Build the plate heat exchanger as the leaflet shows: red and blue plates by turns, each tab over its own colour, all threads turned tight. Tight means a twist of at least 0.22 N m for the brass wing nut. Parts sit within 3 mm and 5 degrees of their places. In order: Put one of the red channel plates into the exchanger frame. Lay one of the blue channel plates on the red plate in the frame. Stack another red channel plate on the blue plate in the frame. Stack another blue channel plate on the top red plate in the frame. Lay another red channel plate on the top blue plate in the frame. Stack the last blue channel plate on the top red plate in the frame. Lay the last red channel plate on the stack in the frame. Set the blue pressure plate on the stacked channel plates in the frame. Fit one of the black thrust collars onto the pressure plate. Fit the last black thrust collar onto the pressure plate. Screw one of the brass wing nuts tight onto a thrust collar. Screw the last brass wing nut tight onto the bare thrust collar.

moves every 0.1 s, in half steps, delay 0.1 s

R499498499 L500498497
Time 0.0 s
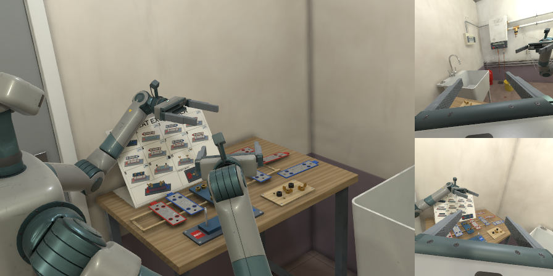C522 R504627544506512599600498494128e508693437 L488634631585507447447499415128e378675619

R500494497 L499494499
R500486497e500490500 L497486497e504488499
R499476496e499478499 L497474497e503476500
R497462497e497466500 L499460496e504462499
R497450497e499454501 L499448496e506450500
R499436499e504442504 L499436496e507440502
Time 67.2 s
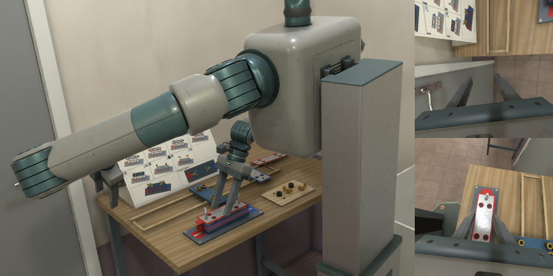C522 R492704591464589474442500581055e570634674 L404679584480588542563545437068e406601474

hold
hold
hold
R503500500500500500513
hold
hold
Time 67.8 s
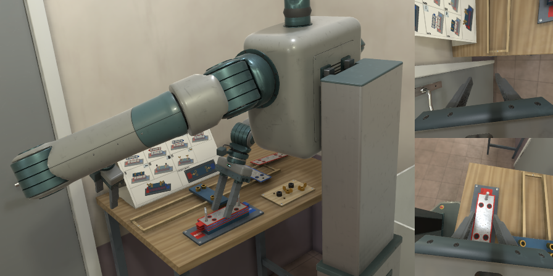C522 R492706591464589474441500581056e571635673 L404679584480588542563545436068e406601474

hold
R503492500
R501464499503498500500
R503432500504496502500
R507408510510490502500
R511402523514482503500e471430536
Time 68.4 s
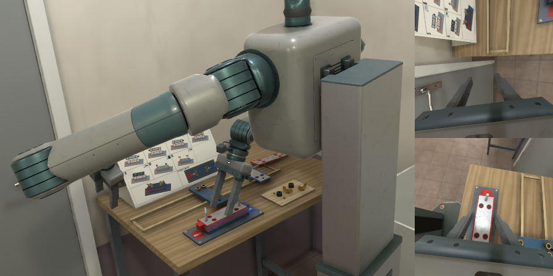C522 R492701591464590474441499581068e569633674 L404679584480588542563545436068e406601474

R517422539521474505500
R521450554527468505500
R528474570530464505500
R530486581531462504500
R536494590532462502500e537430539
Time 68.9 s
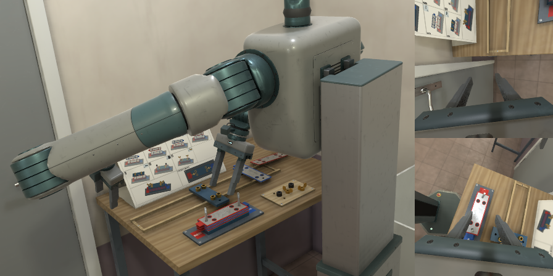C522 R494687600465592481428486568068e567620681 L403679584480588542563545436068e406601474

R537496594531462501500e542430535
R539498596531462501500e544430532
R537498597530460499500
R536498596531460498500
R537498597530460497500
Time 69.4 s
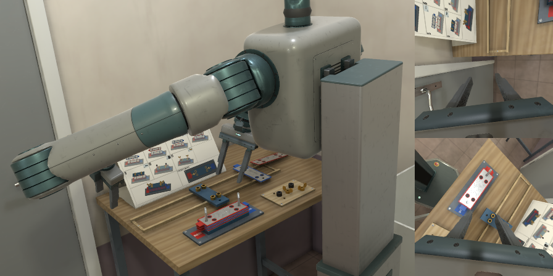C522 R501687619467594492413473541068e576606688 L404679584480588542563545436068e406601473

R536500596530462497500
R537500597530462497500
R537500597530462494500e545446512
R537498597530460494500e542446510
R536498596530460491500e538450508
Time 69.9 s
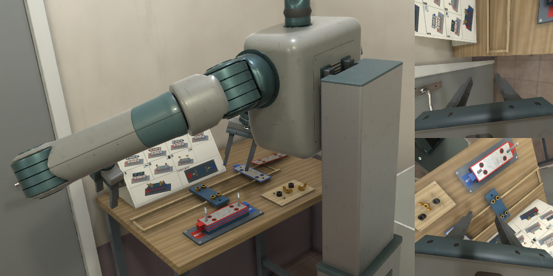C522 R509687639470595504405470509068e587595692 L404679584480588542563545436068e406601473

R536498596530460491500e539452507
R534498597529462489500
R536500596529462489500
R536504590529462487500
R533512584529460487500e530486499
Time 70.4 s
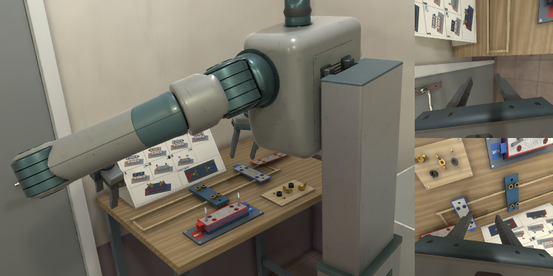C522 R515687657473595514405476479068e596586693 L404679584480588542563545436068e406601474

R529530577526462487500e527510496
R526552571526464487500e516526496
R524574557523468486500e504550493
R517582541522470488500e490556493
R512564524516480490500e490544496
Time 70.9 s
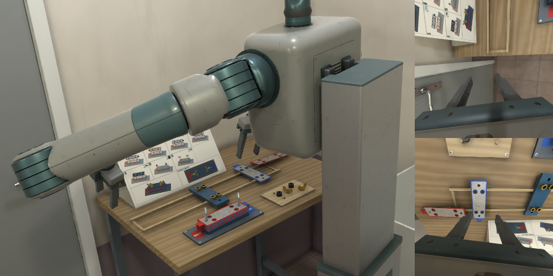C522 R521694675477594526414493449068e601587692 L404679584480588542563545436068e406601474

hold
R503512503504496499500
hold
hold
hold
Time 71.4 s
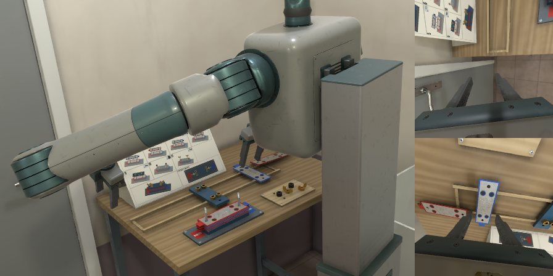C522 R523703678478593530419500441068e600593692 L404679584480588542563545436068e406601474

hold
hold
R499498499
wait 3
R500514500
R501530501500502500500
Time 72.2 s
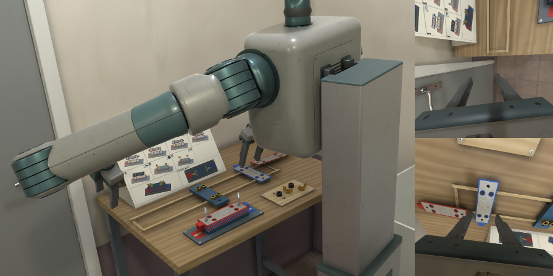C522 R522703678478593530419500441068e600593692 L404679584480588542563545436068e406601474

R503542500
R501542499
R501536499
R501526499
R501516499
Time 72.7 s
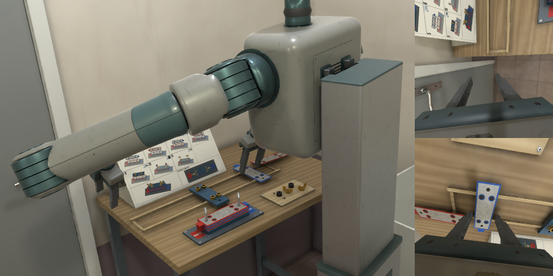C522 R522711679478593530419500442068e597598691 L404679584480588542563545436068e406601474

hold
hold
hold
hold
R501498499500500500474
hold
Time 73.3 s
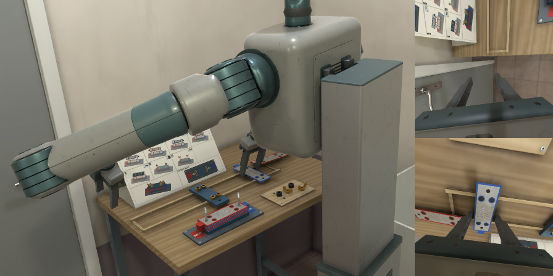C522 R522712679478593530419500442068e597599691 L404679584480588542563545436068e406601474

hold
hold
R500484494
R499462487
R494446476500506500500
R491444464500520500500
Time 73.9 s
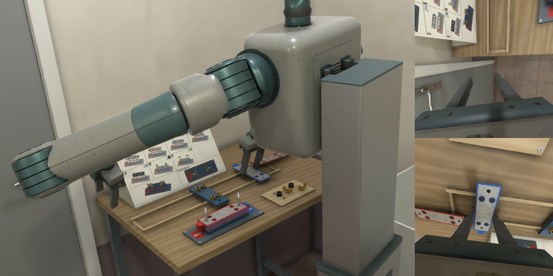C522 R522710678478593530419500442055e597598691 L404679585480588542563545436068e406601474

R487446452500534500500
R483448442500544500500e431510500
R479446432500548500500
R478444427500548500500
R478446422500548500500
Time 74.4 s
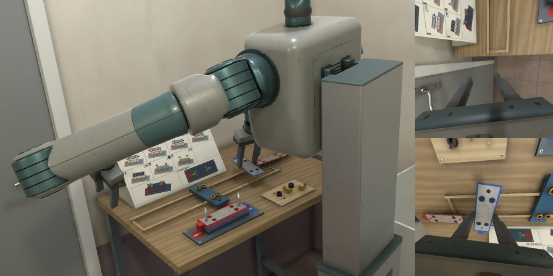C522 R519699668485593534408500461055e589598691 L404679584480588542563545436068e406601474

R479448420500550500500
R478452416500550500500
R478460416501550499500
R475470413501548499500
R475478410500548500500e384522462
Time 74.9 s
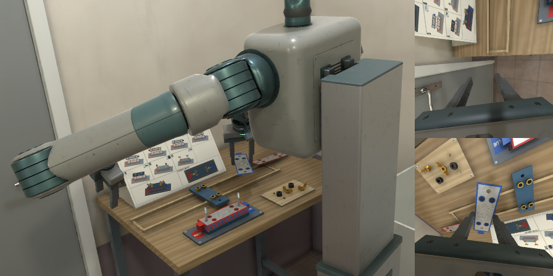C522 R514690654497593537400500492055e569604688 L404679584480588542563545436068e406601474

R473486407500550500500e372502459
R473492405500550500500e365484454
R473498405500550500500e368478449
R474498403500550500500e375474445
R474500403500550500500e387478442
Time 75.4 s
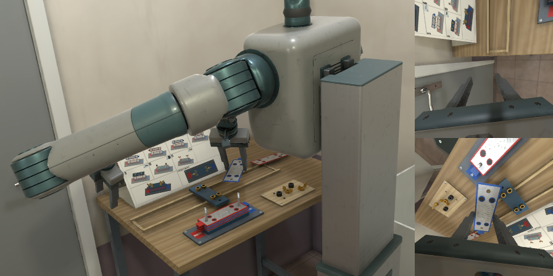C522 R508687633512593536405500530055e543605679 L403679584480588542563545436068e406601474

R474500403500550500500e395484437
R474500403500550500500e410490440
R474500406499550501500e427506440
R475500410499548501500
R478502416500546503500
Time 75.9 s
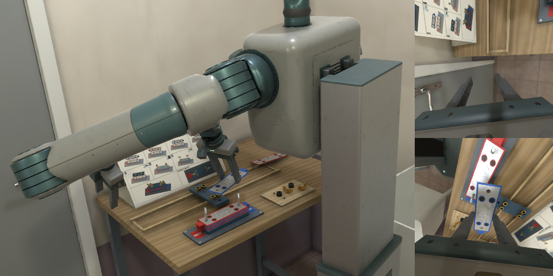C522 R502687613524593530422500562055e522602667 L403679584480588542563545436068e406601474

R479506420501540501500
R479510423500530500500
R482516437499518501500
R488518459499508501500
R496516482
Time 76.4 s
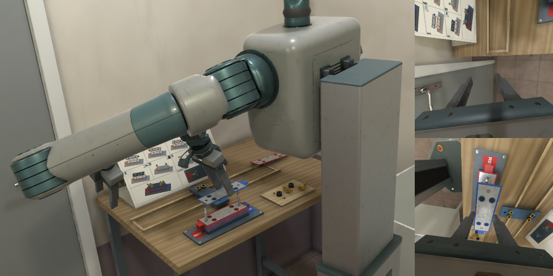C522 R497689597531592523440500580055e514609656 L403679584480588542563545437068e406601474

hold
hold
hold
hold
hold
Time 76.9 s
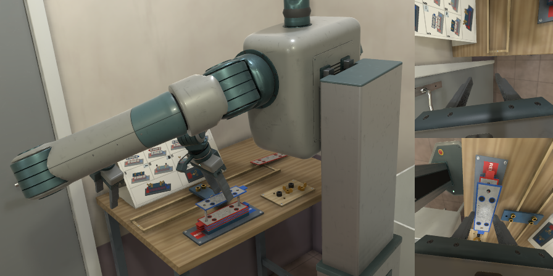C522 R496691595530593522441500581055e513611654 L403679584480588542563545436068e406601474

hold
hold
R504498502
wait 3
R504502499
R504508499
R504514499
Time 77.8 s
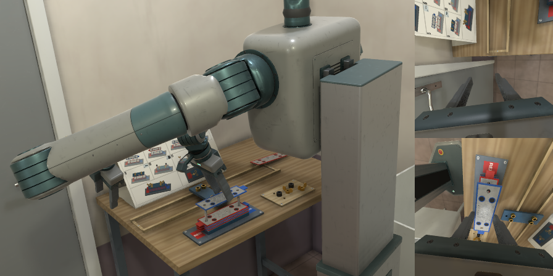C522 R496691595530593522441500581055e513611654 L403679584480588542563545437068e406601474

R503518500
R503522500
R503522500
R503524500
R503522500
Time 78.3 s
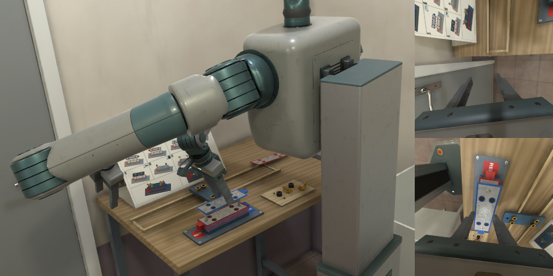C522 R496695595530593522441500581055e513613653 L403679584480588542563545437068e406601474

hold
R503506500
hold
hold
hold
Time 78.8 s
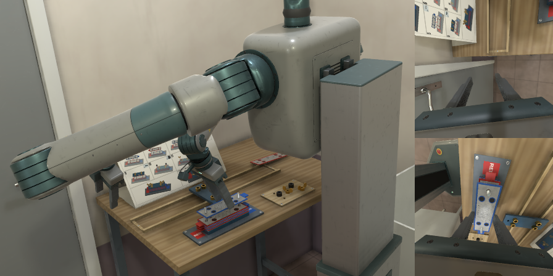C522 R496698595530593522441500581055e514615653 L403679584480588542563545437068e406601474

R503502500
R503508500
R503520500
R501530499
R503532500
R503526500
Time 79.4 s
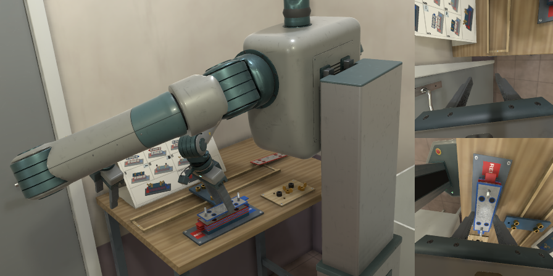C522 R496702595530593522441500581055e514616652 L403679584480588542563545437068e406601474

R503514500
hold
hold
hold
R503498500500502500513
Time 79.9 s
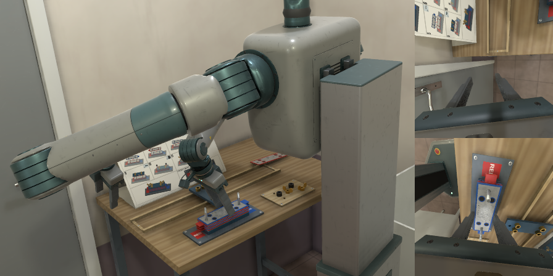C522 R496705595530593522441500581055e515618652 L403679584480588542563545437068e406601474

hold
hold
hold
R503494500500500500496
R503466500
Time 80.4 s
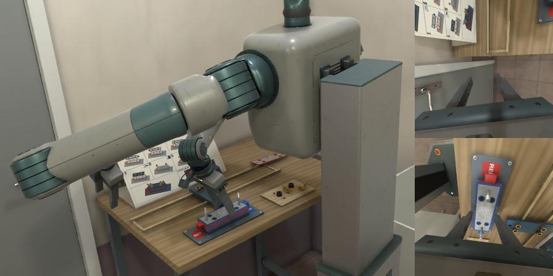C522 R496705595531593522442500581066e515618652 L403679584480588542563545437068e406601474

R503432503
R511406520
R524400543
R538424577499500499500
R551454606
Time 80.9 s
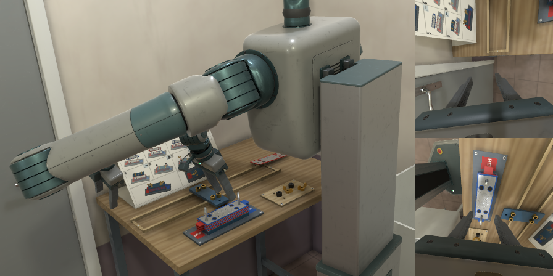C522 R498690599530593522442500581064e515611656 L403679584480588543563545437068e406601474

R561478625497500497500
R563490630
R565496632499500496500
R563498633
R563498633500498497500
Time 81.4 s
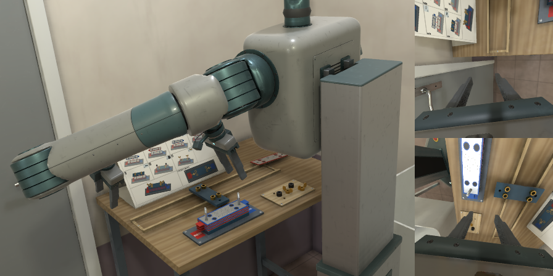C522 R510686624532593520442502581064e534602675 L404679584480588542563545436068e406601474

R563498633e617456562
R563498633499500499500
R563498633499500499500
R563500633
R563498633500500497500
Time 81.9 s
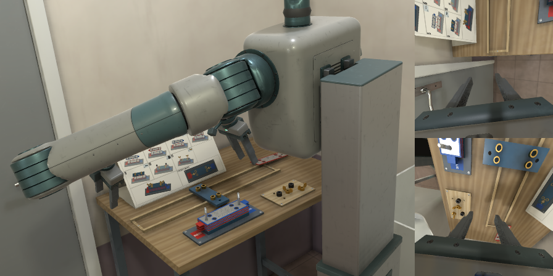C522 R522686652533593519441504581064e559594688 L404679584480588542563545437068e406601473

R563498633
R563498633500500497500
R563498633
R562500632499498499500e588470508
R562502632
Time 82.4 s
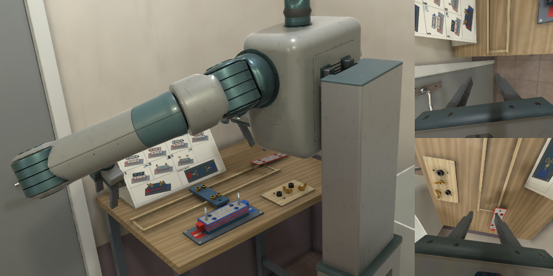C522 R534686679534592518441506581064e582589693 L404679584480588542563545436068e406601473

R560508630499500499500
R558530622
R551556606500500497500
R539582579
R527590554
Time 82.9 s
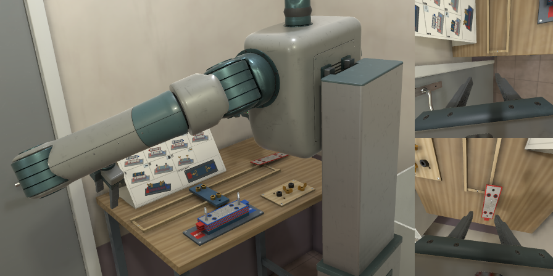C522 R546692704535592517442508581064e595587693 L404679584480588542563545436068e406601473

R515568527
R507538510
hold
hold
hold
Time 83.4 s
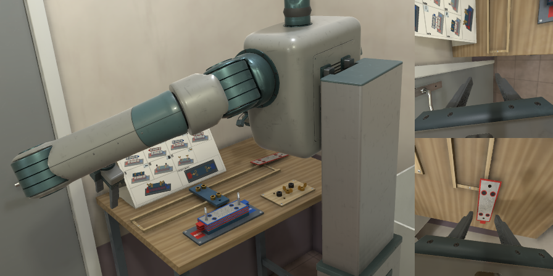C522 R548703710536592517441508581064e594593692 L404679585480588542563545436068e406601474

hold
hold
hold
R497498497
hold
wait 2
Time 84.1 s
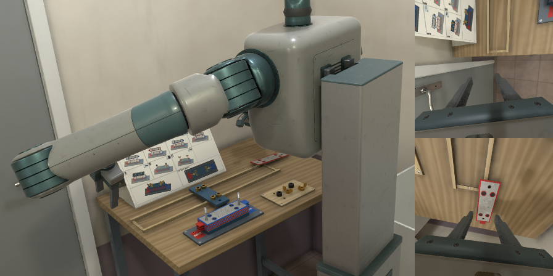C522 R548703710536592518441507581064e594593692 L404679584480588542563545436068e406601473

hold
R503516497
R504534499499500501500
R504544499
R503542500
R500536497
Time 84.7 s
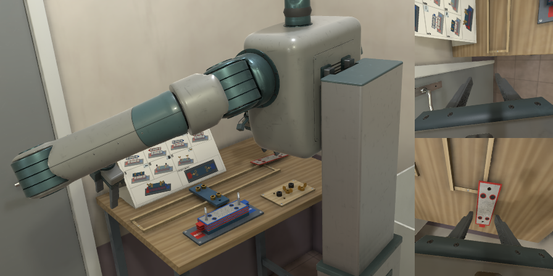C522 R548709710535592517441508581064e593595692 L404679584480588542563545436068e406601473

R500526497
R500516497
Re484500501
hold
hold
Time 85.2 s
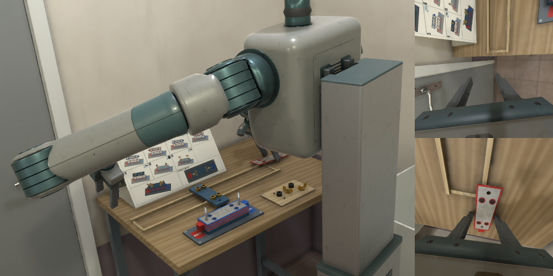C522 R548713709535592517441508580064e591598691 L404679584480588542563545436068e406601473

hold
hold
R501498499500500500478
hold
hold
hold
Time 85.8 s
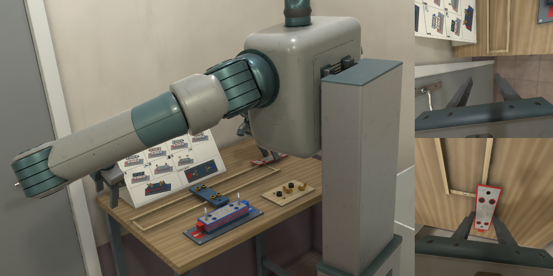C522 R548713710535592517441508581055e590597691 L404679584480588542563545436068e406601473

R500486494
R498464486
R492450477500492500500
R487452471500480500500
R484462466501466499500
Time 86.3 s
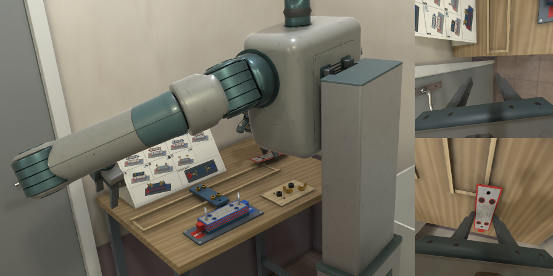C522 R547708707535592518439508579055e592595692 L404679585480588542563545436068e406601473

R480468461501458499500
R477470456501452499500
R474468450500452500500
R473468446501450501500
R472466444501452501500
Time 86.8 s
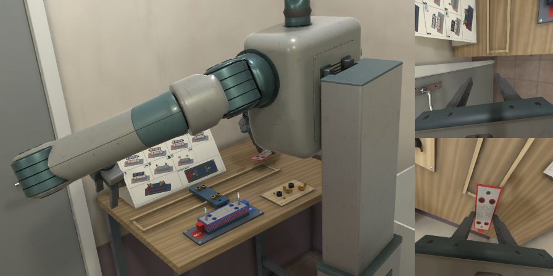C522 R542702699528592528418507557055e593592692 L404679584480588542563545436068e406601473

R472468441501452501500
R472468441500452500500
R470468443500450500500
R470468443501450501500e480484502
R472468441501450501500
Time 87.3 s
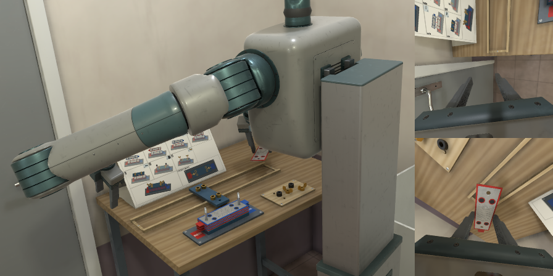C522 R536695688515592537403506525055e592589693 L404679584480588542563545436068e406601473

R473468440501450501500
R470468440501450501500
R470472440501452501500
R470476440501452501500
R469480438500452500500
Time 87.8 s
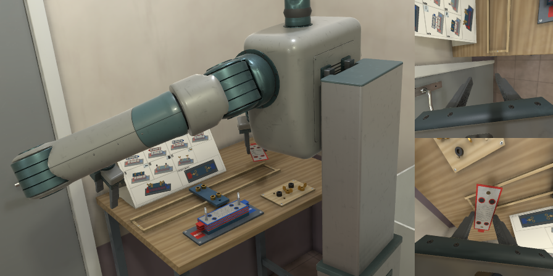C522 R530690676500591541401505490055e588587693 L404679584480588542563545436068e406601473

R470484437500450500500
R469486436501450501500e487518498
R471488434500450503500e490522496
R469492433500450503500
R476496443500460503500
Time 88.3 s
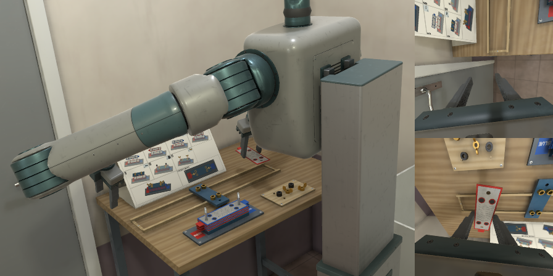C522 R523687663485591539410505456055e585588693 L404679584480588542563545436068e406601473

R485498464500474500500
hold
R499498496500496500500
R501498499
hold
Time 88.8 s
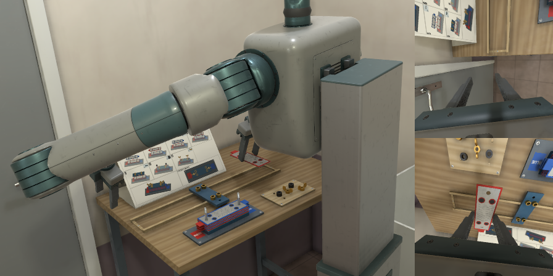C522 R520687657480591536418504443055e582590693 L404679584480588542563545436068e406601474

R500498494500498500500
R492498477500484500500
R481498457500470503500e496522496
R473498440500458503500e490526496
R472500433500452503500e486526494
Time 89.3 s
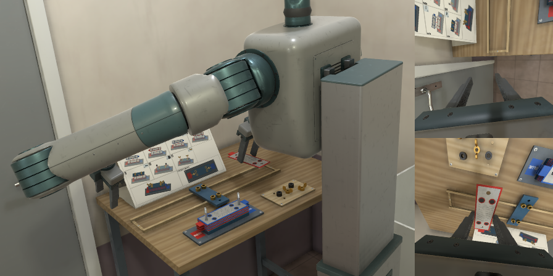C522 R518687653476591534424504435055e581590693 L404679584480588542563545436068e406601474

R471500431500450503500e489528494
R471500431499450501500e489526494
R471498431499450501500
R471498431499450501500e483518494
R472498430500450503500e485522493
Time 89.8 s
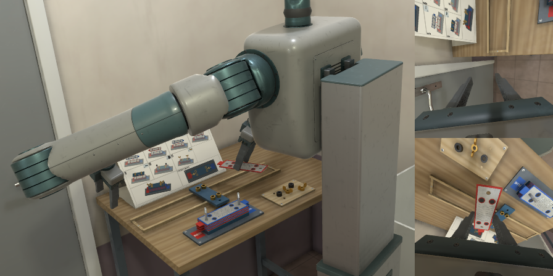C522 R512687639464591523451503413055e578596691 L404679584480588542563545436068e406601473

R472498430500450503500e482516495
R472498430500450503500e476512495
R472500430499452501500e479520492
R472500430499452501500
R472500430499452501500
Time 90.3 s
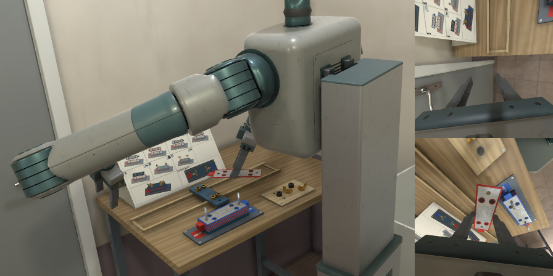C522 R506687625458590509485503401055e574600690 L404679584480588542563545436068e406601474

R473498431497450503500e472508491
R473498431497450503500e473508492
R475498430497450503500
R476498431499450501500
R476498434499450501500e448484492
